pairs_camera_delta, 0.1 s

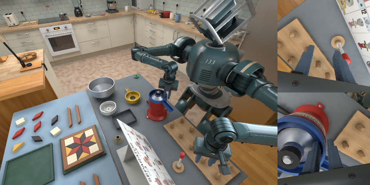R 180 25 892, 3 77 64, 96 16 -24, 15. L 260 275 556, 2 77 64, -96 -17 23, 38. Base. Camera 779, -4 -77 -64

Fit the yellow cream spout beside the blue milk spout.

R: position x=+0 y=-2 z=-2 | L: position x=+0 y=+0 z=+0 | base forward=+0 left=+0 turn_left=+0.0
